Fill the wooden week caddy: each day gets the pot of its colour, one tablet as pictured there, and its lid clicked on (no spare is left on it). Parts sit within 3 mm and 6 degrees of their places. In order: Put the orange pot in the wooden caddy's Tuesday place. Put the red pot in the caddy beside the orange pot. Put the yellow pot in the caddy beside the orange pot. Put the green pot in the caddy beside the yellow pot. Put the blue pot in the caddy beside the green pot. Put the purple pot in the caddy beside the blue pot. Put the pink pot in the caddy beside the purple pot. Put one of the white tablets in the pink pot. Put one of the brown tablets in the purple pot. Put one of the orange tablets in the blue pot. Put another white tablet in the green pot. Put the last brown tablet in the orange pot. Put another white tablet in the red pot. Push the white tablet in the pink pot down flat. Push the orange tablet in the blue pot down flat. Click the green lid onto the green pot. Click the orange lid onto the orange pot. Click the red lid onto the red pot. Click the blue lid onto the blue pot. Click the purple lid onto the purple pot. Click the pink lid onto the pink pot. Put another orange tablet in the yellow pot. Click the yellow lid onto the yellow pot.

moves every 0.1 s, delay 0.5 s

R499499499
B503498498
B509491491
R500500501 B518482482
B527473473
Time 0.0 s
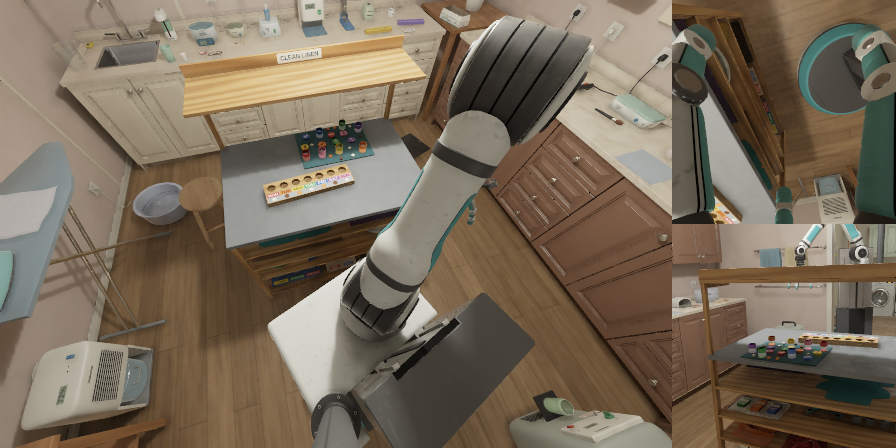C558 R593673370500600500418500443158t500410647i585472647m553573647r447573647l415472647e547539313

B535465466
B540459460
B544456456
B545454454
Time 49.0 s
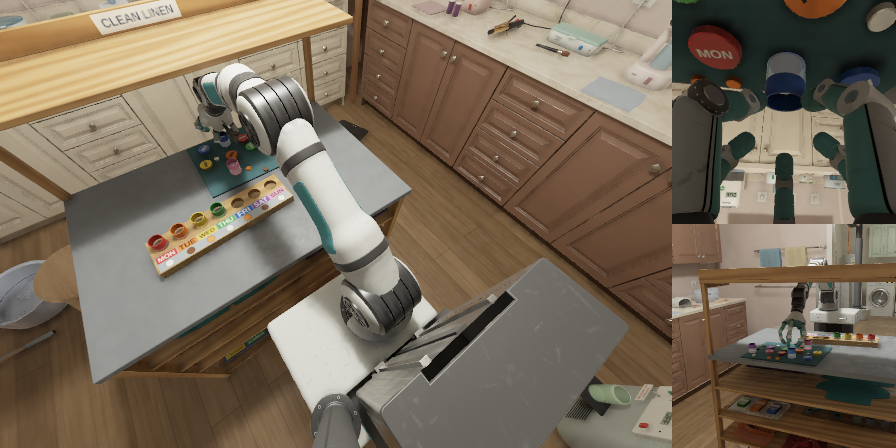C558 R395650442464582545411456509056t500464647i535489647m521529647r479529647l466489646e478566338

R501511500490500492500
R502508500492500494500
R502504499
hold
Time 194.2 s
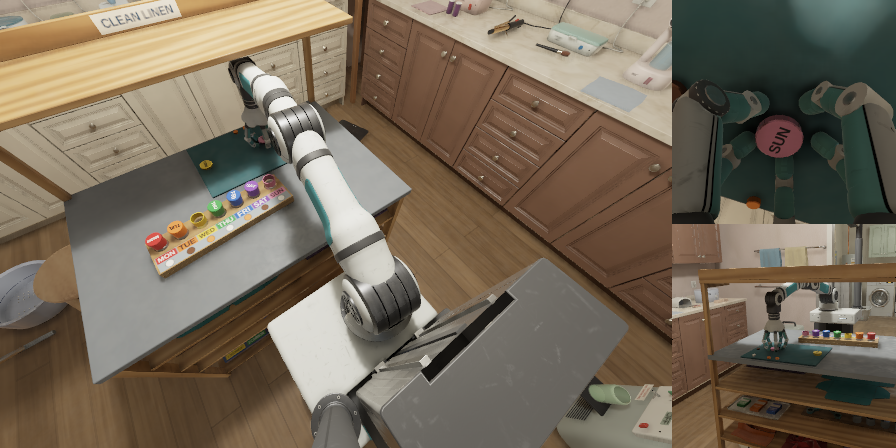C558 R433665444500600501402500481052t500466646i532490646m520528646r480528647l468489647e482587355

R502497500501500500500t500502501i497501501m499498501r502497500l504501500
Rt500504501i496501501m498497501r503495500l505502500
Rt500504500i495501500m497496500l505502500
Rt500506500i494502500m496495500r503495500l505502500
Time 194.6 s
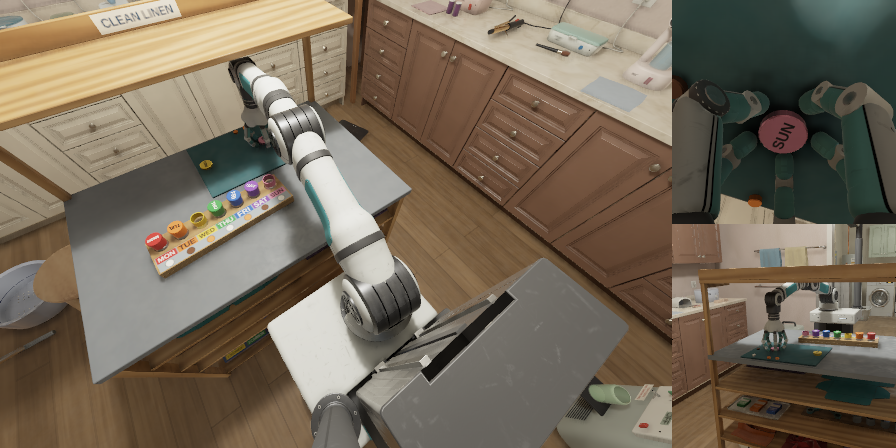C558 R433665445499600502402499481052t500466646i532490646m520528646r480528647l468489647e482588355

Rt500506500i494502500m496495500r503495500l505502500
Rt500505500i495502500m497496500r503495500l506502500
Rt500502499i496502498m498497498r503497498l504501498
Rt500507496i489504494m494491494r507491494l511503494
R501497498t500512494i483506491m490486491r511486491l517505491
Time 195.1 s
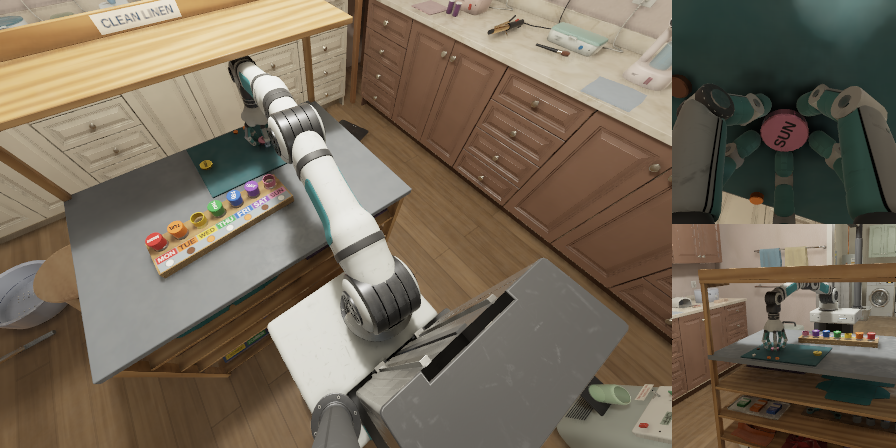C558 R433665445499600502402500481044t500470647i528491647m518525647r483524647l472491647e482588355

R502493496t500513493i481506490m488484490r512484490l518506490
R505490488500499501500m489485491
R508491479501497501500
R511493469501496501500t500512495
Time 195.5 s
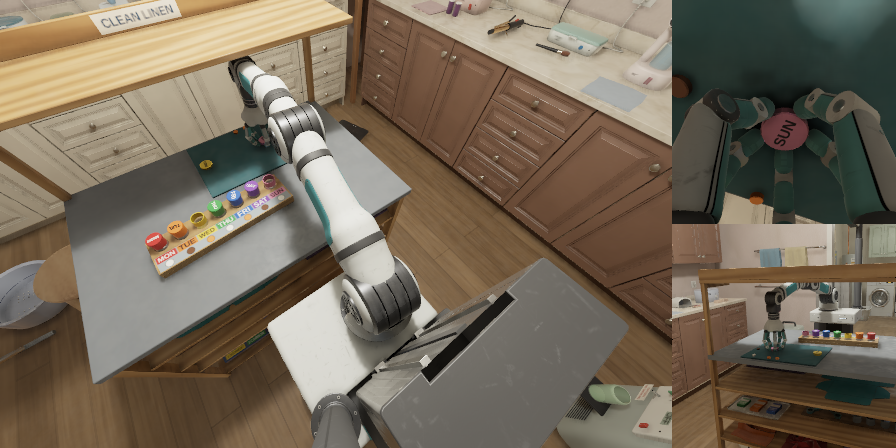C558 R433665445499600502402500481037t500473647i526492647m516522647r484522647l475492647e482588355

R512494462500495501500
R513490457500494500500
R514486453500493500500
R514483450500493500500
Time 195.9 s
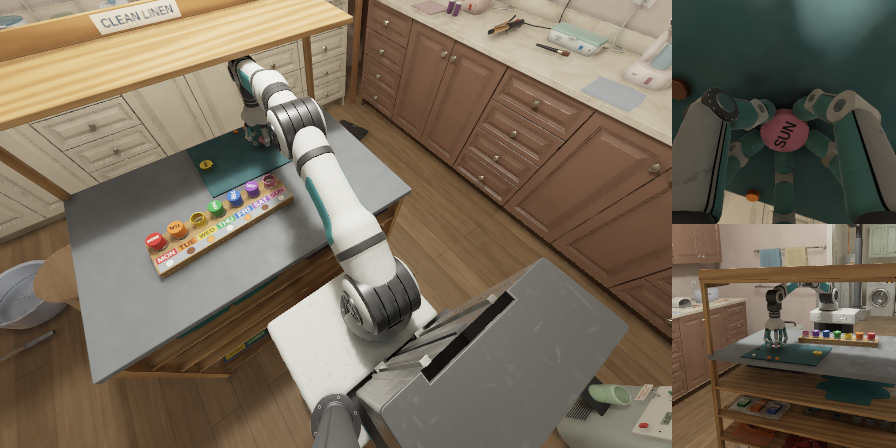C558 R434662440498600503402499479036t500474646i525492646m516521646r485521646l476492646e484578351

R514482449499493499500
R513482450499493499500
R512483452499493499500
R511486455499494499500
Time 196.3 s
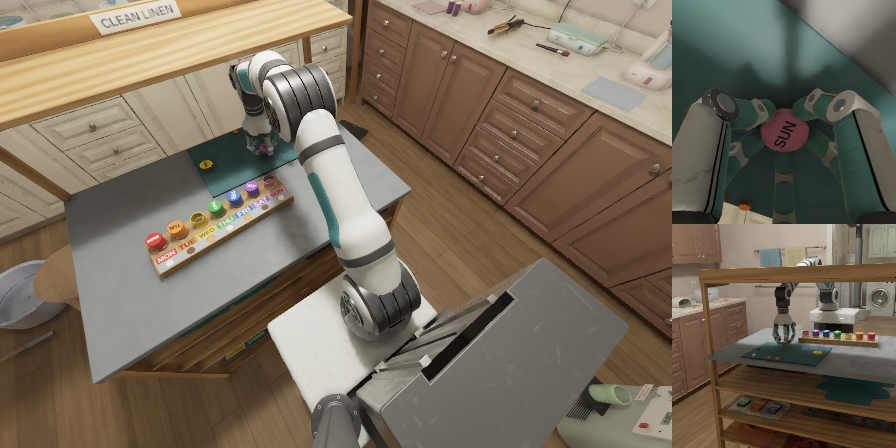C558 R439658423497600504404498471036t500474646i525492646m516521646r485521646l476492646e489558339

R509491459499495499500
R508496466499496500500
R507500473499497500500
R504500485499498500500m488486492l517506492
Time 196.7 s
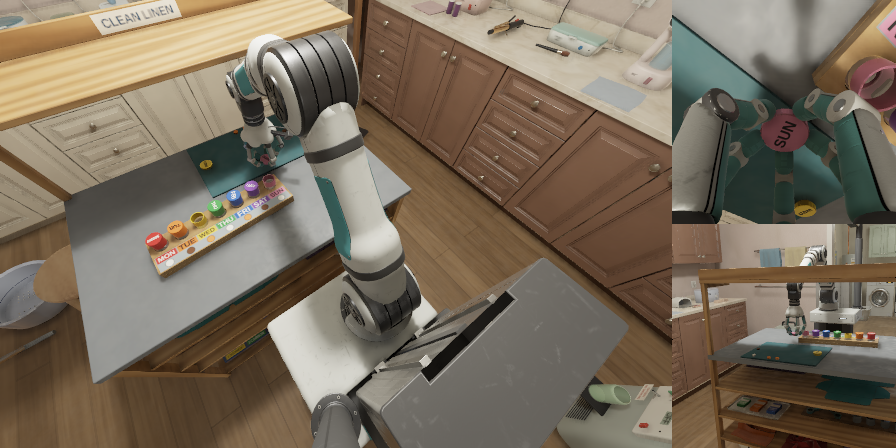C558 R444651402498600503408499461036t500474646i525492646m516521646r485521646l476492646e496544323

R502500495
hold
hold
R501501500
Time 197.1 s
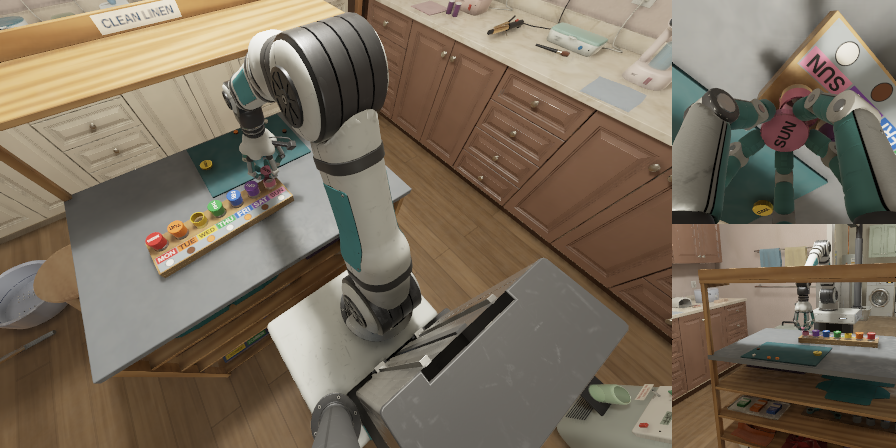C558 R447649387498600503410499456036t500474646i525492646m516521646r485521646l476492646e501538313

R501504501499500500500
R501507501
R502507501
R502508500
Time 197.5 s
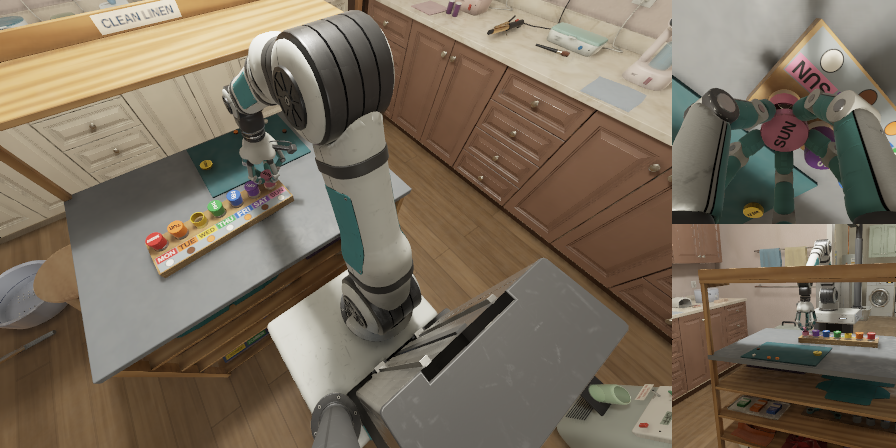C558 R448649386498600502411499455036t500474646i525492646m516521646r485521646l476492646e501537312

R501508499
R501509499
R501512499
R501512499m489485491r511485491l518505491
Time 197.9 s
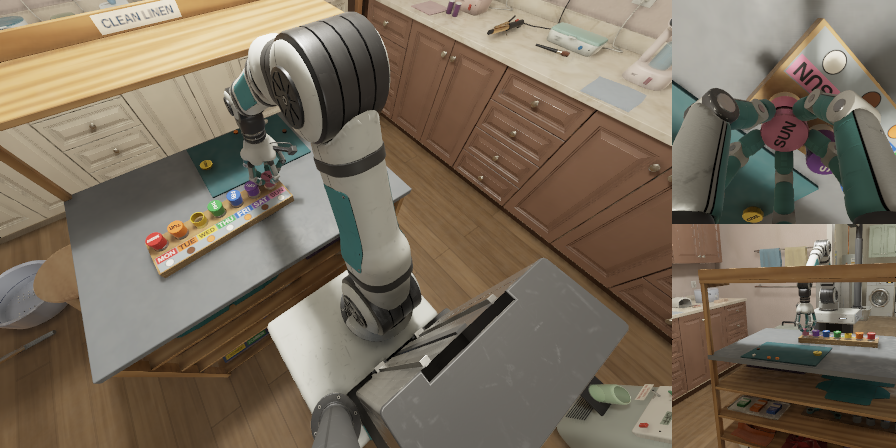C558 R448652386498600501411499455036t500474646i525492646m516521646r485521646l476492646e500538314

hold
hold
R502505499t500506497i491503496m494492496r506492496l509503496
R502500499t500501500i499500500m500500501r500500501l500500501
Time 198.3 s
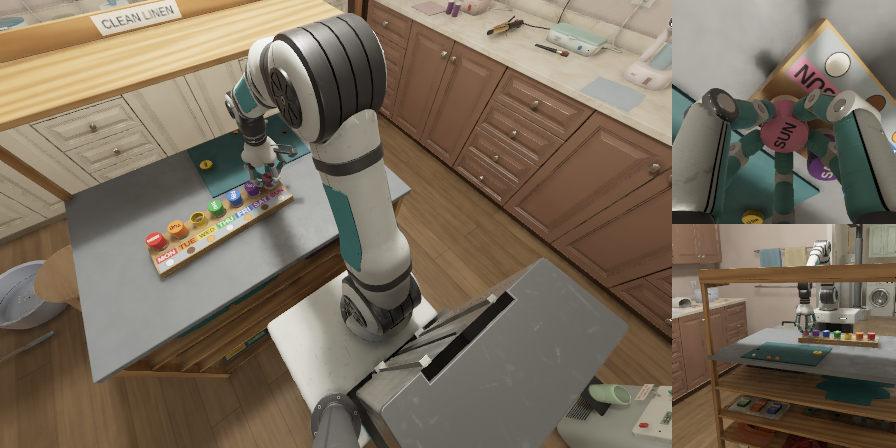C558 R447653387498600502411499455036t500475646i525492646m516521646r485521646l476492646e499539315

R501499500t500499500i501500500r500501500l499500500
R501498500m500501500
Rt500499499m500500499r500500499l500500499
Ri500500499m500501499l499500499
R502496499t500495500i504498500m503504500r497504500l495498500
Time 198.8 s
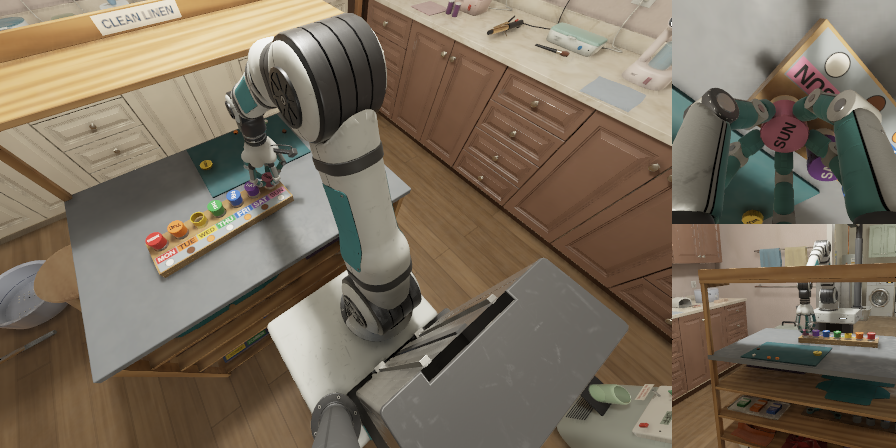C558 R447653387498600502411499455037t500474646i525492646m516522646r484522647l475492646e500538314

R502493499t500493501i508497500m505507500r495507500l491497500
R501490499i507498500m504505500l493498500
R500488501i504499500m502502500r498503500l496499500
R496487510502503501500
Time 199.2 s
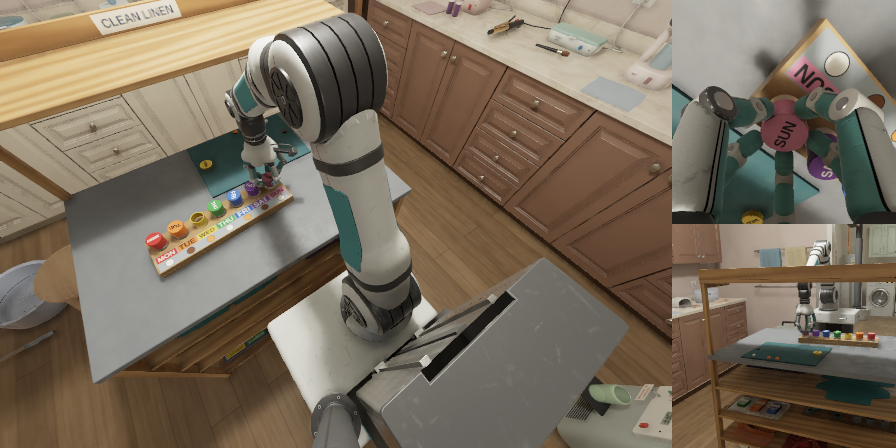C558 R447653386498600501411499455040t500472646i527491646m517523646r483523646l474492646e500538314

R490487520504506502500t500499500
R484492530505509504500
R479498537507511505500
R475503542508513507500
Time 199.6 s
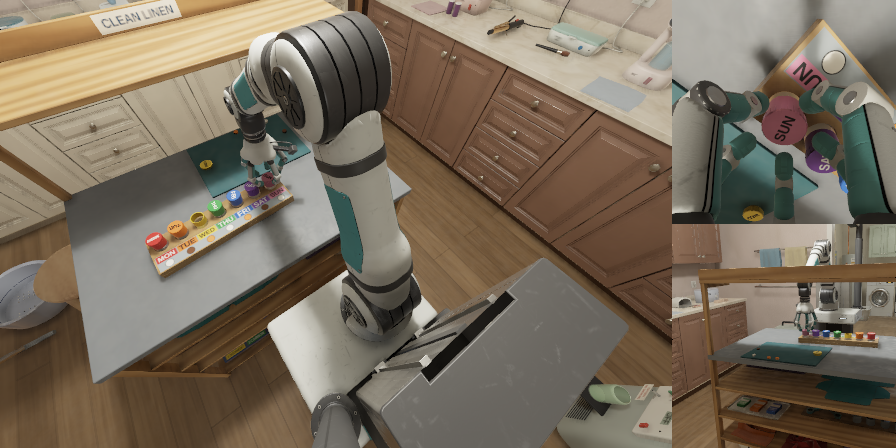C558 R447649386498600501411499455054t500466647i534489646m521529646r479529646l466489646e501538313

R472506544509514508500
R472509546509514509500
R472510546508514509500
R472510546507515510500
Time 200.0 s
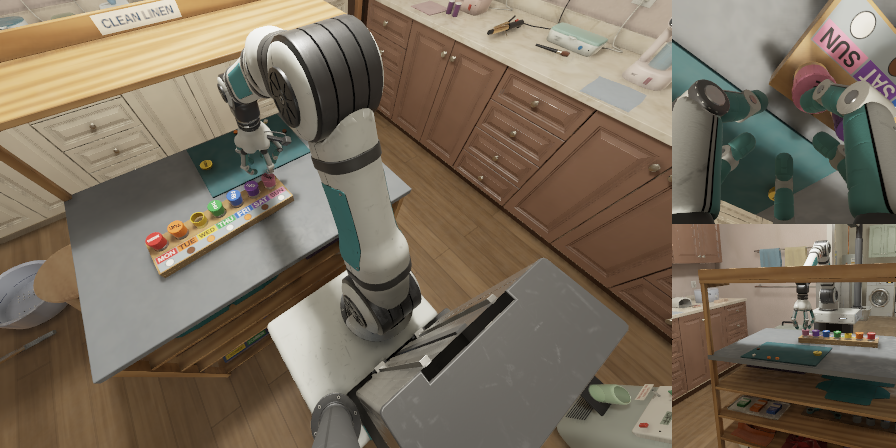C558 R441646399494599509406498466055t500465647i534489646m521528646r479529646l466489646e498540318

R471510546507515511500
R471509546507515511500
R471508546506515511500
R471507546506514511500
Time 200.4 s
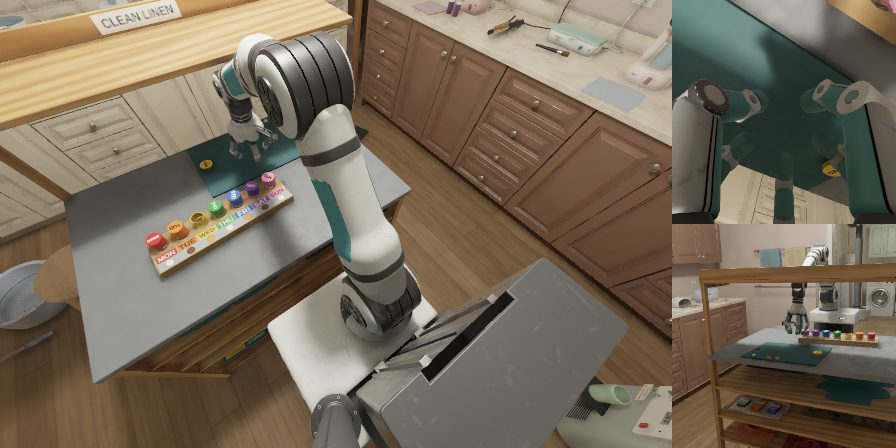C558 R428650418486596522402489485055t500465647i534489646m521528646r479529646l466489646e491549328

R471507546505514511500
R472506543504512510500
R474505540503510509500
R478504534503508508500
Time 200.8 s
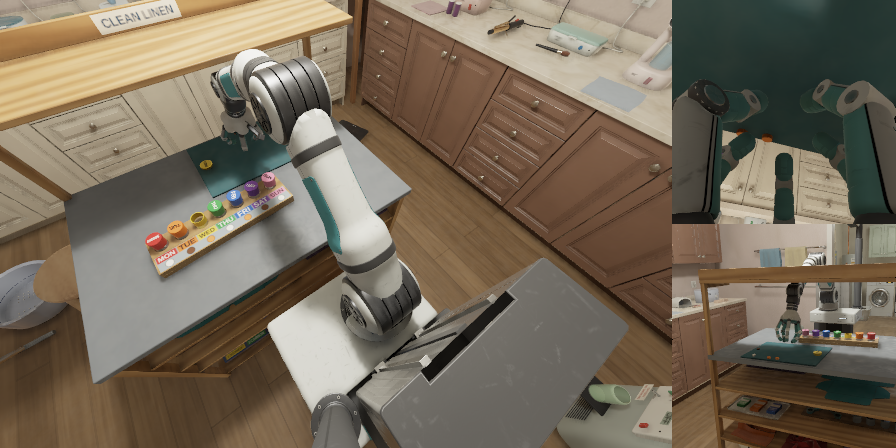C558 R416654438478591534403475506055t500465647i534489646m521528646r479529646l466489646e484561338

R483503527502506506500
R487502520502504504500
R493501511
R499499503501501501500
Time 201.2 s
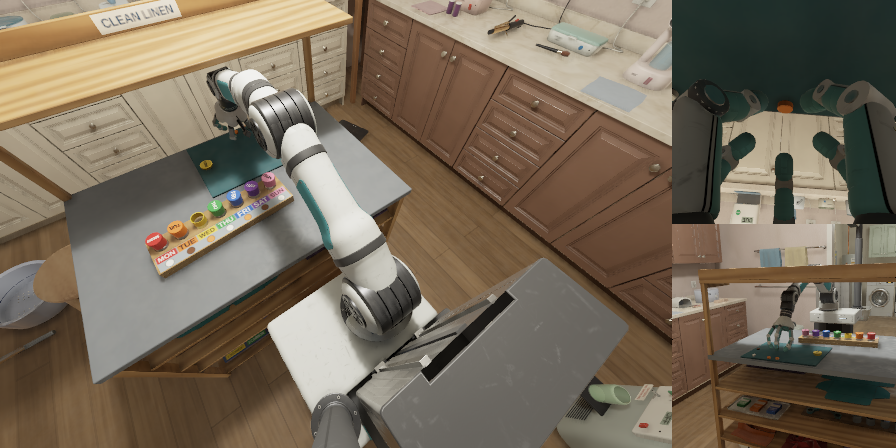C558 R403657457473586543410462521055t500465647i534489646m521528646r479529646l466489646e477580348

hold
hold
R501500499
Rt500501500
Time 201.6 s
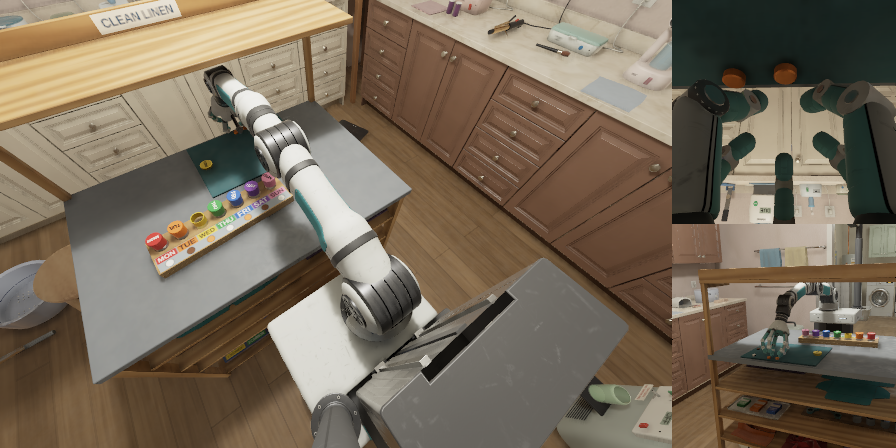C559 R397658466471584547414456526055t500465647i534489646m521528646r479529646l466489646e474598353

R501501498499500500500t500504500i497501500m498498500r502497500l503501500
R502503498498500500500t500507500i494502500m496495500r504494500l506502500
R502505498t500510500i491503500m494492500r506492500l509503500
R502506498t500511500i490504500m493491500r506491500l510503500
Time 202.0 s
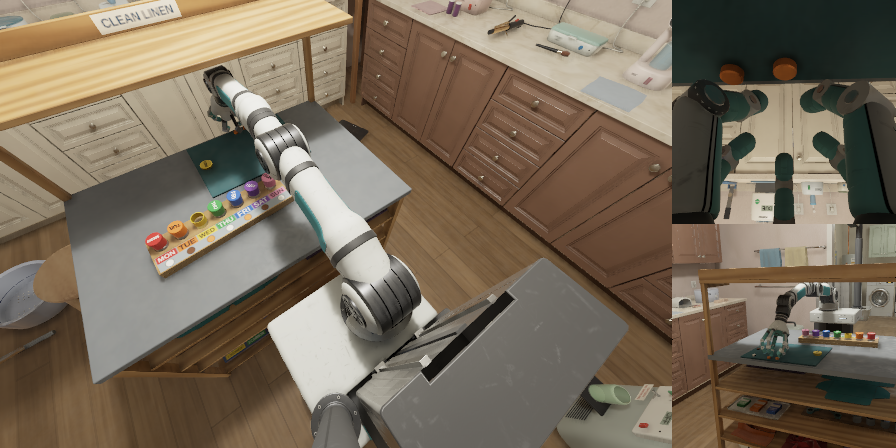C558 R397658467471583547414456526055t500465647i534489646m521528646r479529646l466489646e474598353

R501505498t500505500i491503500m496494500r503496500l509503500
R502506499t500504500i496501500m497496500r503496500l504501500
R502505499499500500500i499500500m499499500r501499500l501500500
R502504499t500505498i495501498m496495498r504494498l505501498
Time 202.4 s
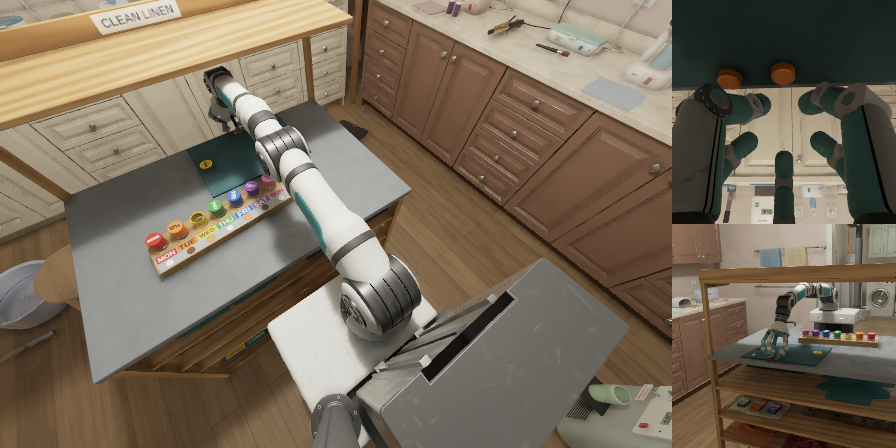C558 R397660466472584546414456527043t500472647i529490646m518524647r483524647l471491646e473600354

R503503496498500499500t500501500i498501500m499499500r501499500l501500500
R506501492497500498500t500502499i497501499m498497499r502497499l503501499
R508499488495500497500t500505498i493502497m496494497r504494497l507502497
R510499485493500495500t500498501i500500501m500500501r500500501l500500501
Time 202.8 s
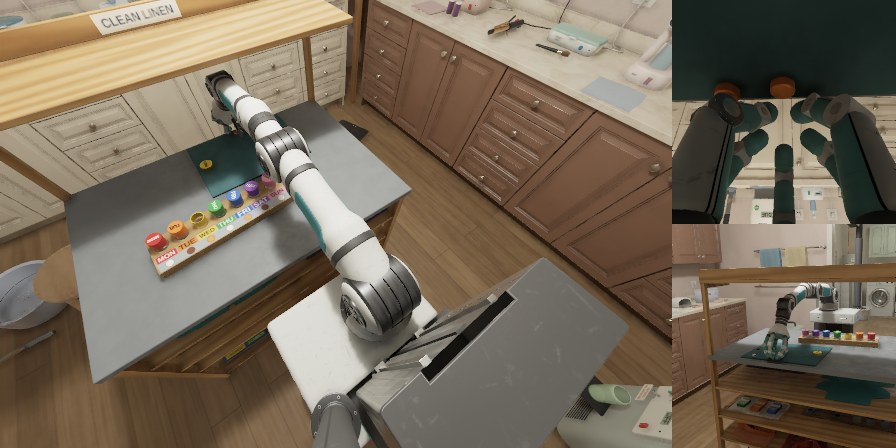C558 R397662466471585545414457527029t500479647i522493647m513518647r486519647l478493646e473601354

R512499483491500494500m501502501
R513500481490500494500r498503502
R514500480490500494500
R514500479490500494500i501500500
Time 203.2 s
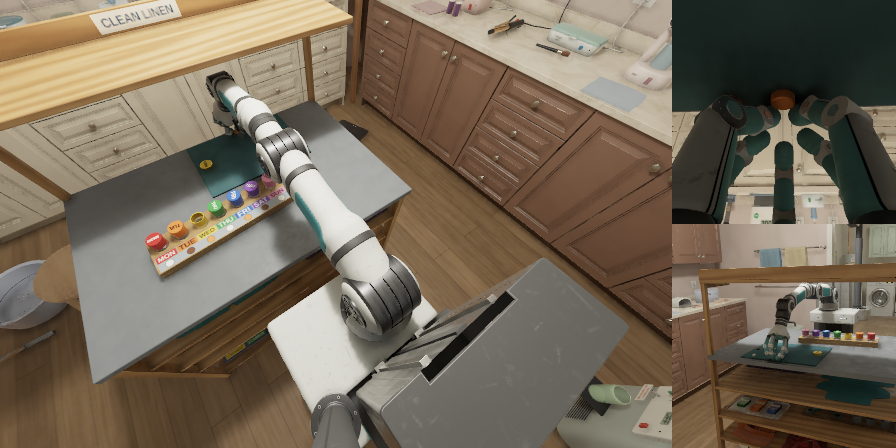C558 R399664463474587541413460529020t500482645i518494645m511515645r489515645l482494645e473600354

R515500479490500494500t500498501
R515501478490500494500
R514501479491500494500t500498501
R514501479492500495500
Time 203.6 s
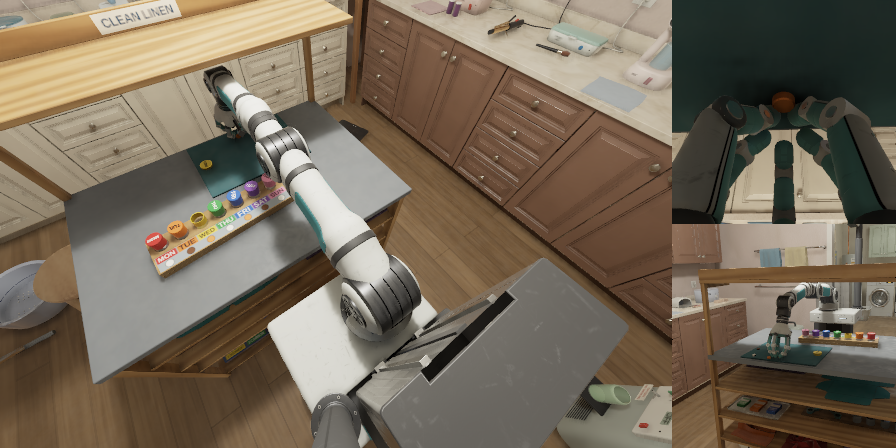C558 R404664456482594529410472534023t500481646i519494647m512516646r488516647l481494647e473600354

R513500480494500497500t500497501
R513500481
R512500483
R510500485
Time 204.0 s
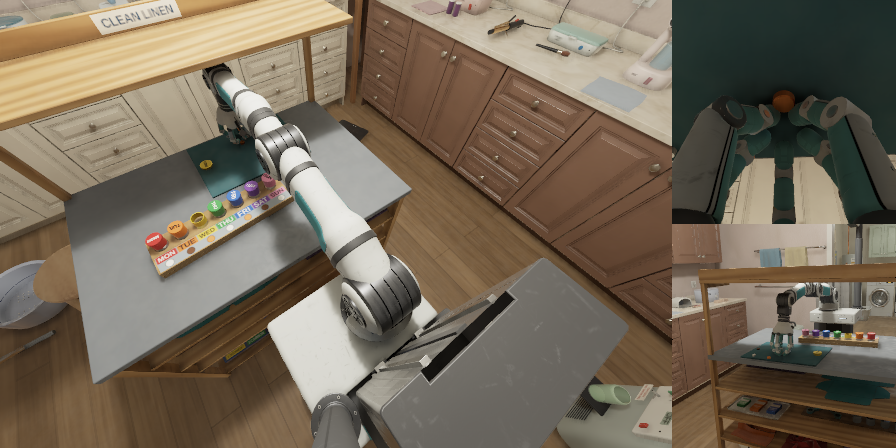C558 R409665447490598516408485537024t500481646i519494646m512516646r488516647l481494647e474598353

R506498491499500499500t500497501
R503494497
R502492498498500499500t500498501
R504491495497500499500t500501500
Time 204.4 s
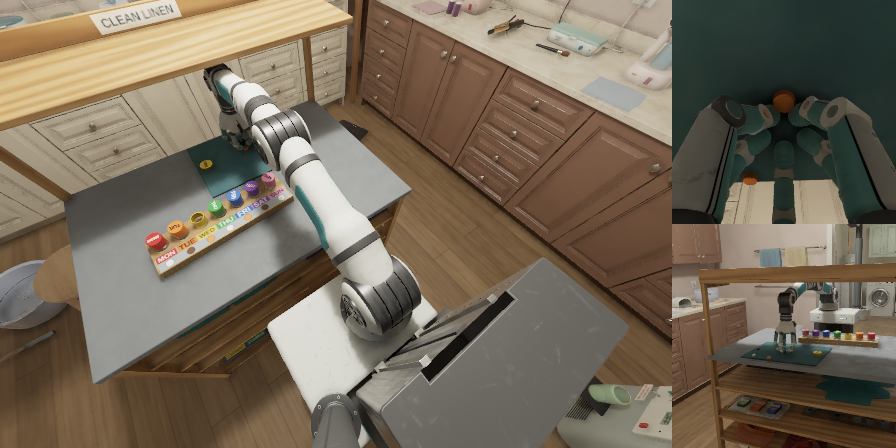C558 R414665439493599511408489537024t500480646i519494646m512516646r488516647l481494647e476585350

R508494489496500498500
R512495484495500497500
R510496485495500497500
hold
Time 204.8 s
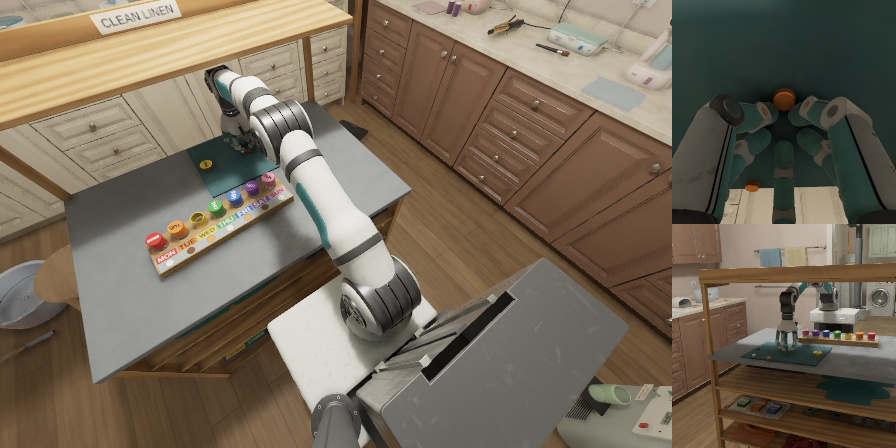C558 R416663437494599509408491537026t500478647i519494646m512516646r488516647l481494647e477581349

hold
hold
hold
R502499499i501499501m501501501r499501500l499500500
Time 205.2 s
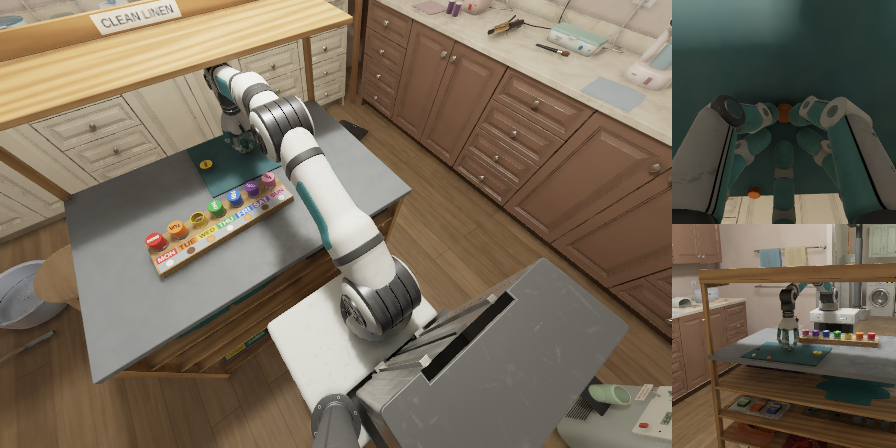C558 R419662431498600502407497538025t500479647i519494646m512516646r488516647l481494647e478578347

Rt500489504i513495505m507510504r493510504l486496505
Rt500465507i549484506m520528507r483523507l451484505
Rt500446504i570477496m532544503r473538505l431477496
Rt500448496i577475477m531543497r467546496l423475478
Rt500469495
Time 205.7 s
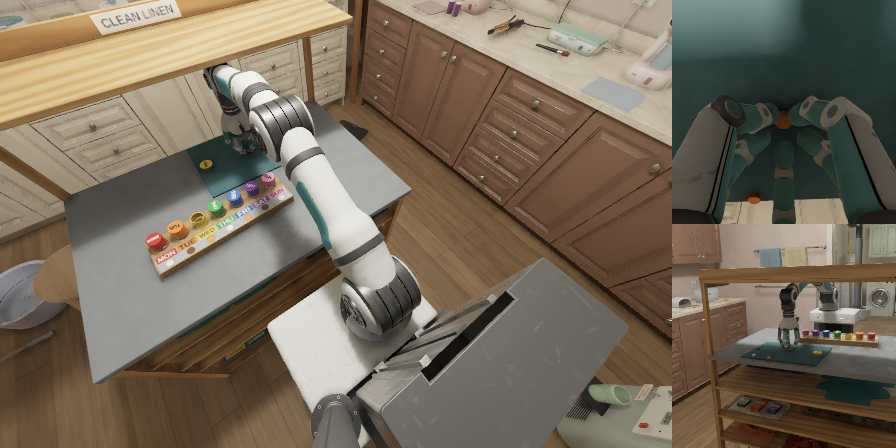C558 R419662431498600502407498538025t500479647i519494646m512516646r488516647l481494647e478578347

Rt500482494m513517494r485521493
Ri511497492
Ri504499497l497499497
hold
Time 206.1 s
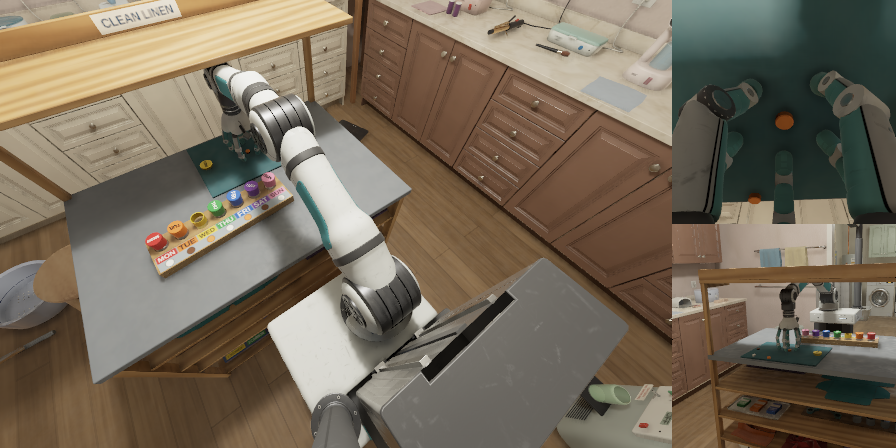C558 R419662431498600502407498538104t500436654i573476652m535549654r468545654l427476651e478578347

Rt500505500m499499500r501498500
Rt500509500m497496500r503495500
R501499500t500511500m495493500r505493500l499500499
R501499500500501500500t500510500m494492500r506492500
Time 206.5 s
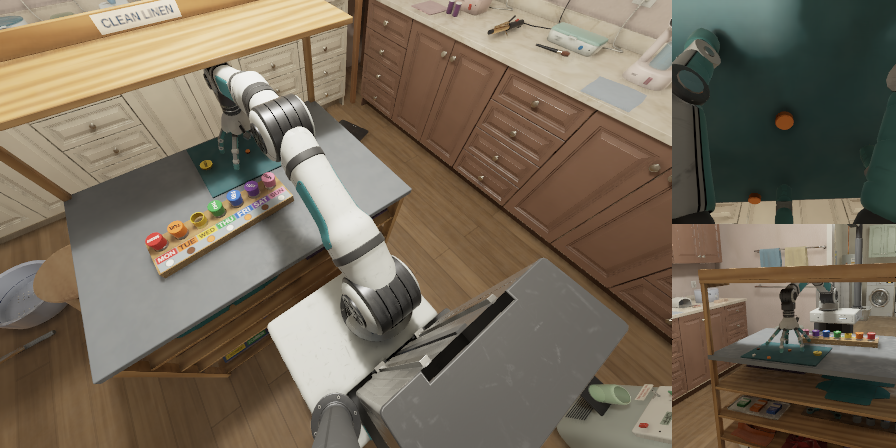C558 R419662431498600502407498538158t500411647i612464630m552572647r448572647l389464631e478578347

Rt500508500m494492500r506492500
R501499499500501500500t500506500m494492500r506491500
R501499499500501500500t500504500m494492500r506491500
R501499500500501500500t500505500m494491500r507491500
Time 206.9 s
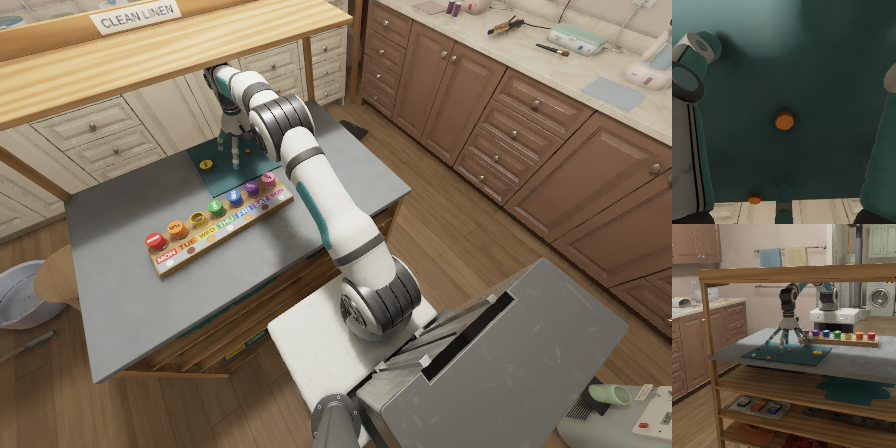C558 R419662431498600502407498538153t500417647i613464629m551569647r450569647l388464630e478578347

R501499500500501500500t500506500m494491500r507491500
R501499500499501499500t500507500m494491500r507491500
Rt500507500m493491500r507491500
R501500499500501500500t500508500m493491500r507491500
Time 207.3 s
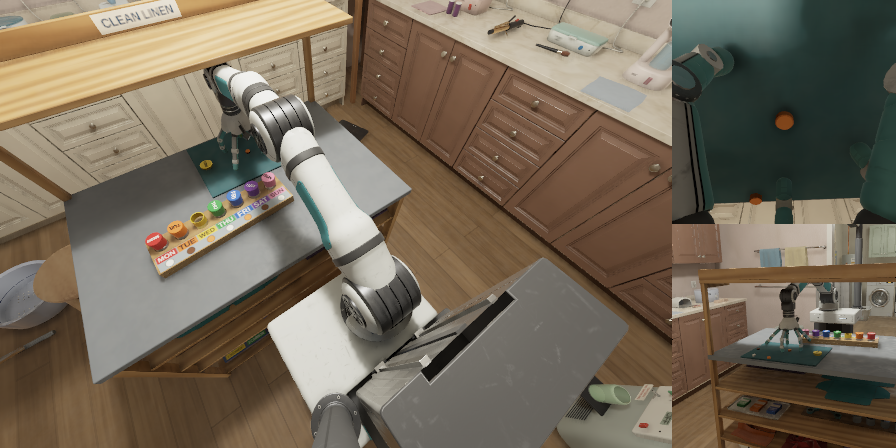C558 R419662431498600502408498539127t500428647i613464629m542558647r458557647l387464629e478579347

Rt500508500m493491500r507490500
R501500499500501500500t500508499m493491499r507490497
R501500500500501500500t500508499m493491495r507490493
R501500500500501500500t500509500m493491492r507491490
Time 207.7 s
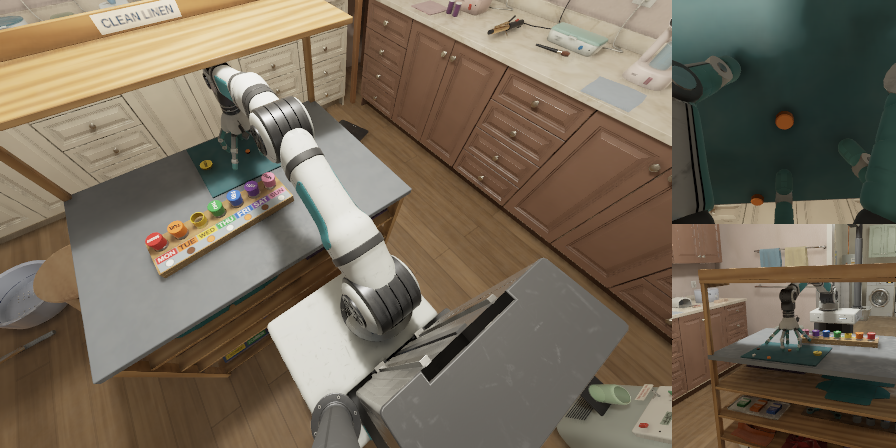C558 R419662431500600501409499540104t500436647i613464629m535547647r467546647l387464629e477580348

R501500500500501500500t500510500m493491489r506491489
R501500500500501500500t500511497m494492490r506492492
R501501500500501500500t500511493m494492494r506492496
R502501499500501500500t500511489m495492497r502497498
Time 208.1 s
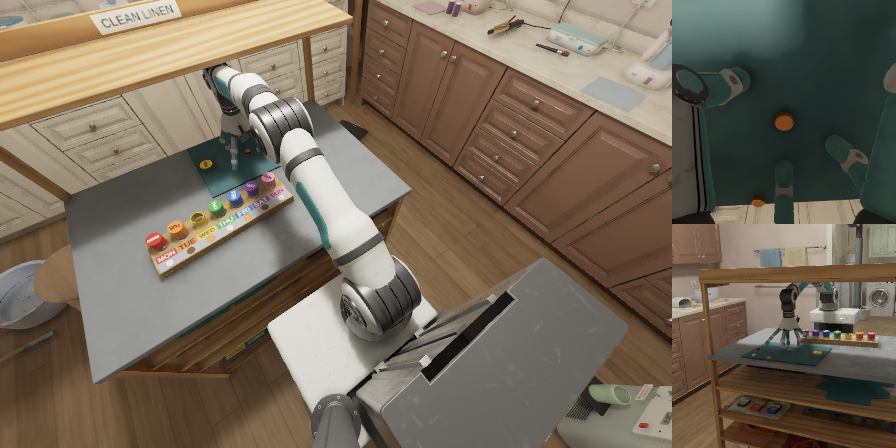C558 R419662431500600501409499542078t500446646i613464629m526536646r475534644l387464629e477580348

R502501499499501500500t500510489m498497499r502497499
R501501500500501500500t500510493m498497499r501498500
R501502500500501500500t500509497
R501501499500501500500t500499502r501499499l501500501
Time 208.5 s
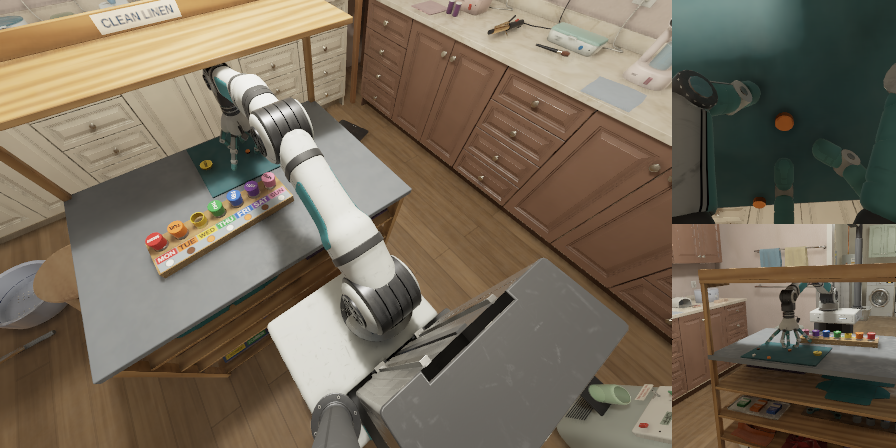C558 R419663431500600501410499543051t500459643i613464629m518525634r483524633l387464629e477581348

R501501499500501500500t500498501i497501503m497496498r502497498l504501503
R501500499500501500500t500497499i500500499m500499500r500499500l500499500
Rt500502498i501500499r500500501l499500499
Rt500503499m501501501
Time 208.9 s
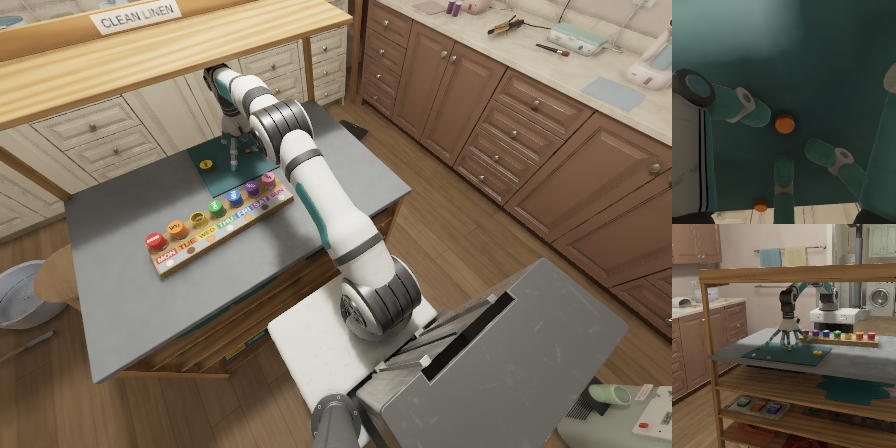C558 R419664431500600500410500545036t500472633i613464629m515521632r485521633l387464629e477581348

Rt500505498i499500501m498499499r501499499l501501501
R502500500t500502500i500499500m499499500r501499500l499500500
R501504500t500504500i500499500m497497500r503496500
R501508500t500504501i501500499m498497501
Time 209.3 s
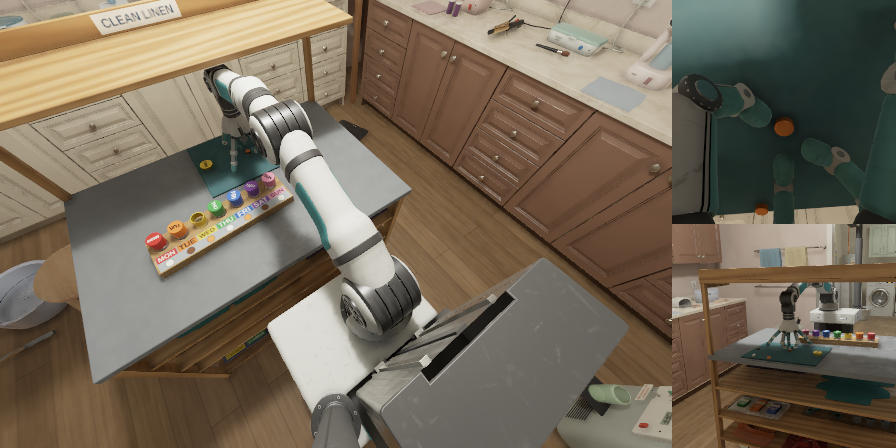C558 R419664431500600500411500546035t500471633i612464630m514519632r486519632l388463629e477582348

R501509500t500505500m498497500r503496500
R501507500t500505500m497496500r503496500
Rt500505500m497496500r503496500
R501500499t500504500m497496500r503496500
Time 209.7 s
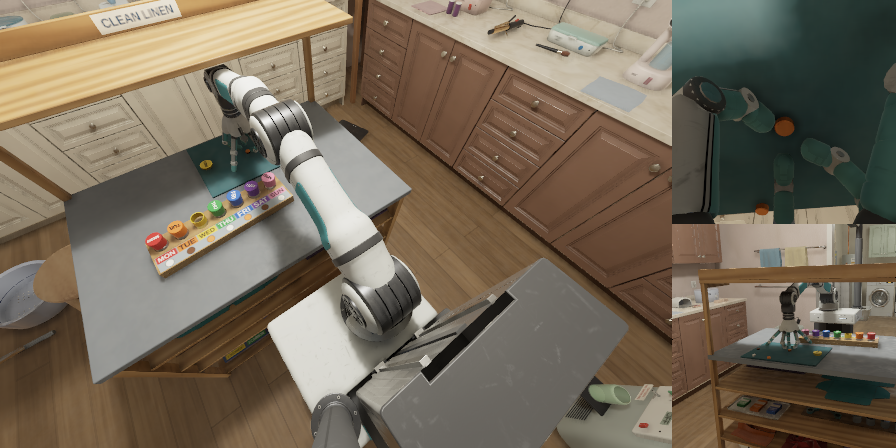C558 R419665431500600500411500546030t500475632i613463629m513518632r487518632l387463629e476582349

Rt500505500m497496500r503496500
R501498499t500505500m497496500r503496500
R501495500t500502500m499498500r503496500
R501493497t500501498i498500502m499498498r501498498l500499499
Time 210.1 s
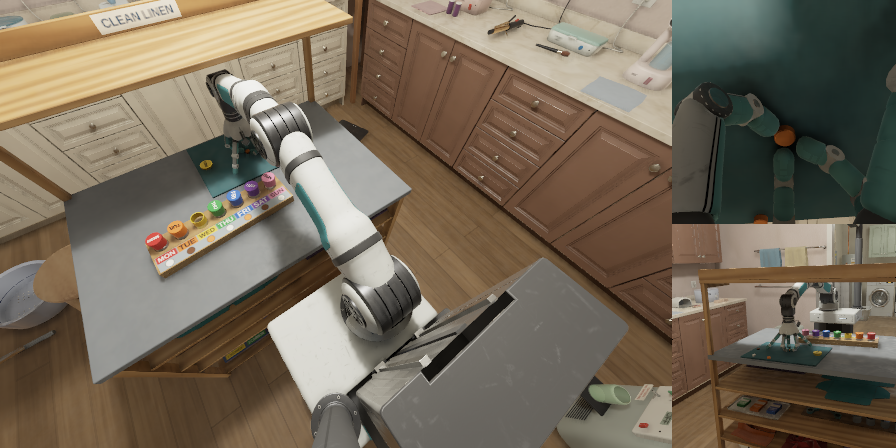C558 R419668431500600500411500546019t500481632i613463629m510514633r490513633l389464631e476583349

R500490487500502500500t500502497i495502505r501498497l502500502
R499488475500504500500t500504497i494502505m497497497r502497497l504501503
R498486464500505500500i494502505r502498498l503501503
R497486457500506500500i494502505l503501503
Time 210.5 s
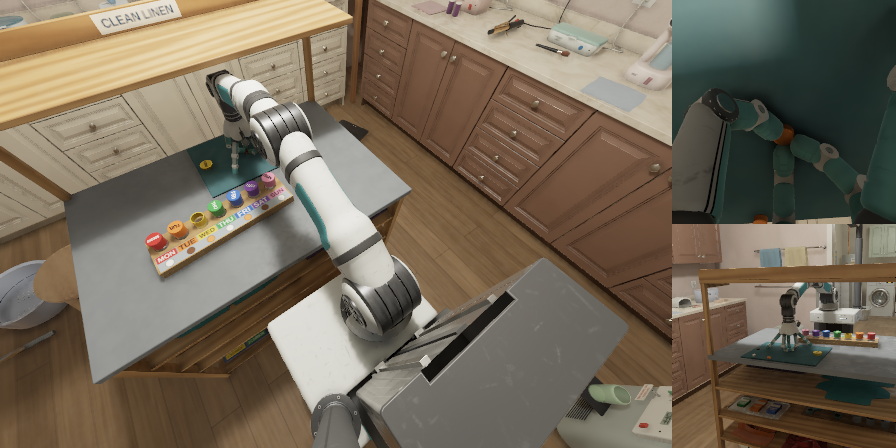C558 R419667431500600500411500546011t500485634i613463629m508511634r492510634l389464631e476583349

R495485450500507500500i494502505l505502504
R495484447500508500500i494502504l503501502
R494483446500509499500
R493484446500509499500
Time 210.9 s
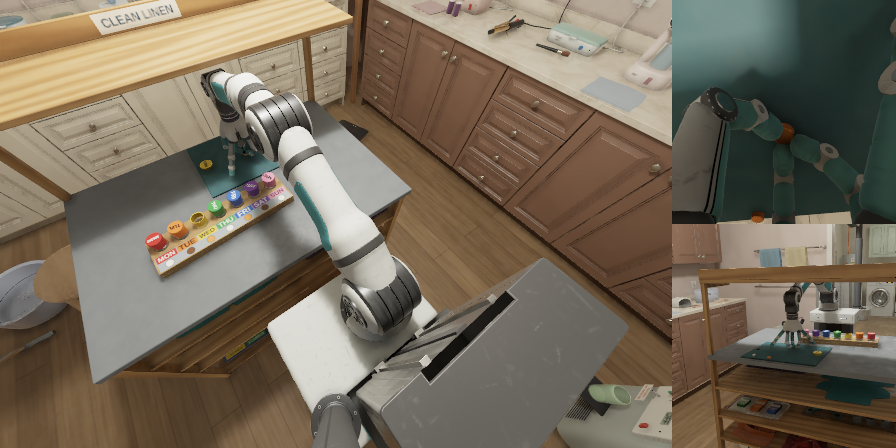C558 R418663422500600500413500550011t500485633i607465634m508511633r492510633l393465634e477572343

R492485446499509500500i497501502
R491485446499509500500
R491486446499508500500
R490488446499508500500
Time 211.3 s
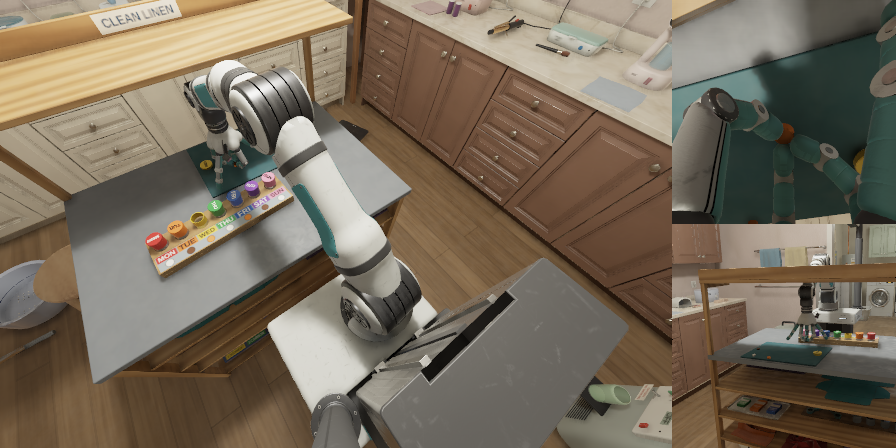C558 R415657400501600501420500560011t500485633i600468639m508511633r492510633l400467640e479557330

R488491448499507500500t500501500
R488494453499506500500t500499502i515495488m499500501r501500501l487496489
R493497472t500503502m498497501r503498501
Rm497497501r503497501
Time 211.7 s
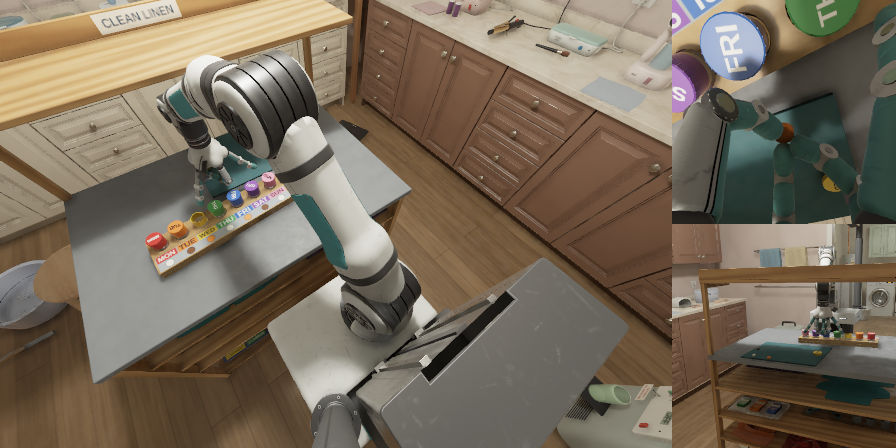C558 R411651377501600501428500570007t500487631i598468641m507509632r493509632l401468640e482547317

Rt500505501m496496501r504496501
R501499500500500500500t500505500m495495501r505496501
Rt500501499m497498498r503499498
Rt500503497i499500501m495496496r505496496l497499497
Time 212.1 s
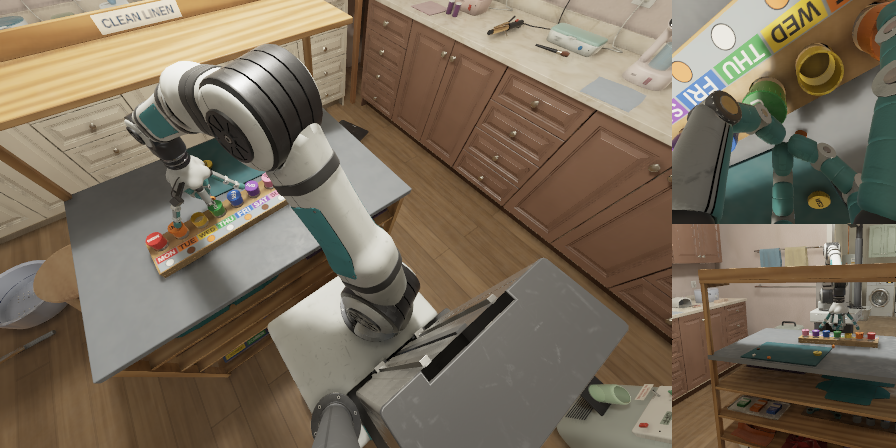C558 R406649359501600500434500576006t500488632i607465634m507508633r493508633l395466636e483543309

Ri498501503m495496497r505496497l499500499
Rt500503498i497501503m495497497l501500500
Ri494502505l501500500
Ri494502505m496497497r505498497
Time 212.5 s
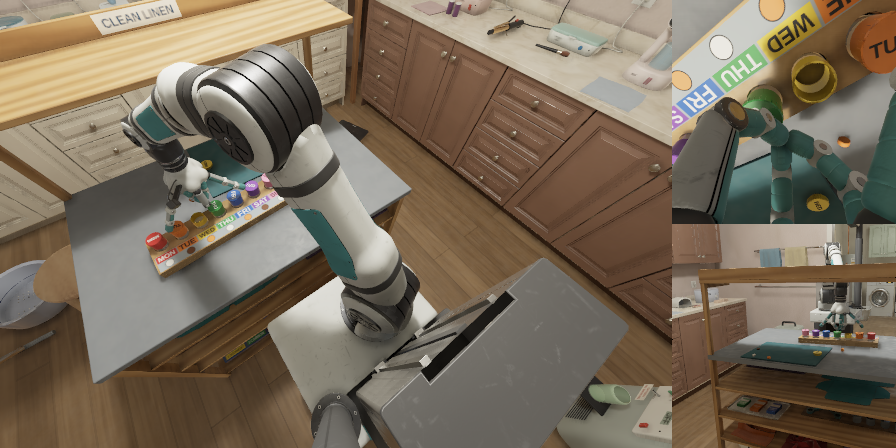C558 R406649359501600500435501576000t500493634i612464629m506505636r494505636l391465633e483543308

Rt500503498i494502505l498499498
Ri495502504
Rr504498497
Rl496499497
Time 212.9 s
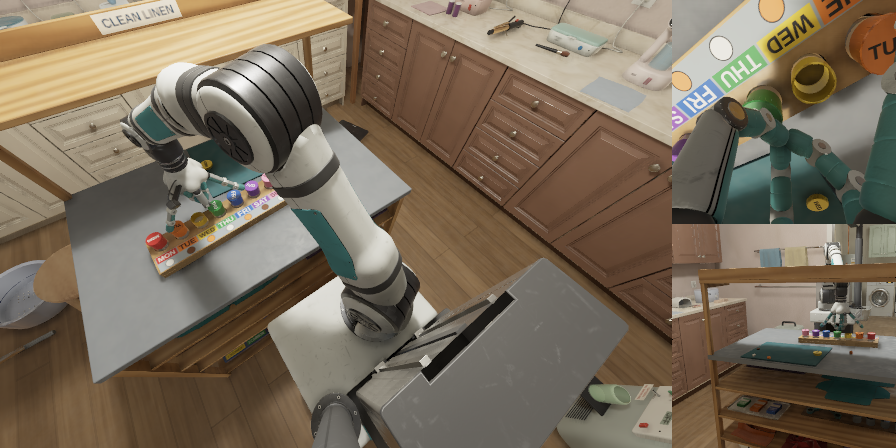C558 R406649359501600500434501576000t500492633i609465632m506504635r494503636l395466636e483543308

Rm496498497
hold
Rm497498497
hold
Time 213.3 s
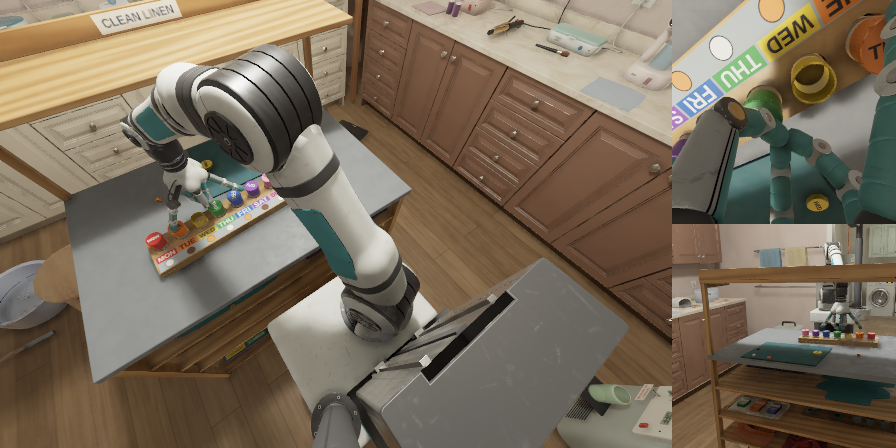C558 R406649359501600500434501576000t500492633i603467638m506504635r494503635l397466638e483543308

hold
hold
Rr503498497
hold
